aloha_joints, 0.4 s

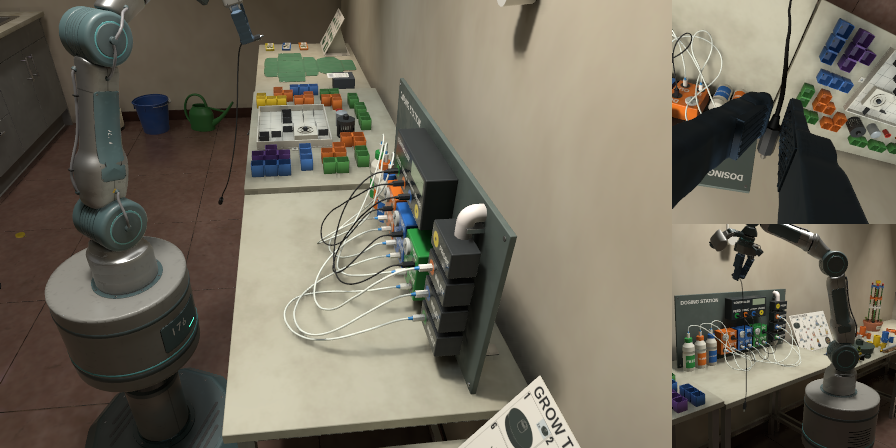R joints -73 6 64 -7 95 43, 202 453 534, 18 20 -96, -48 87 9, 11. Torso joints 85. Base. Camera 821 -759 849, -24 79 -56, 96 30 1
[-1.268, 0.104, 1.124, -0.117, 1.665, 0.755, 0.13, 0.085, 0.000, 0.000, 0.000]

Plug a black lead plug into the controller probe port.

[-1.268, 0.100, 1.129, -0.118, 1.664, 0.755, 0.00, 0.085, 0.000, 0.000, 0.000]
